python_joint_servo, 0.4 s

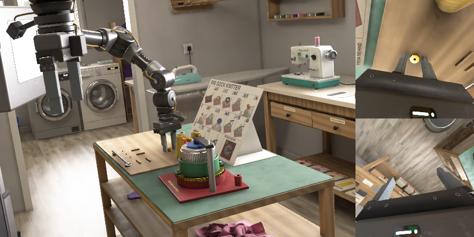R joints -15 128 14 115 -68 30 131, 396 -494 427, 0 0 -100, 0 100 0, 110. L joints 76 59 -122 81 -46 -1 -113, 438 529 23, 0 0 -100, -73 -68 0, 35. Torso joints 914. Base. Camera 676 -1294 557, -10 97 -22, 99 8 -10
right.servo_j([-0.270, 2.230, 0.247, 2.015, -1.193, 0.526, 2.293])
right.gripper.move(0.110)
left.servo_j([1.329, 1.033, -2.126, 1.422, -0.803, -0.022, -1.975])
left.gripper.move(0.035)
torso.move(0.914)
base.move(0.000, 0.000, 0.000)

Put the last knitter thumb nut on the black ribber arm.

left.servo_j([1.328, 1.034, -2.126, 1.424, -0.802, -0.024, -1.975])
left.gripper.move(0.000)
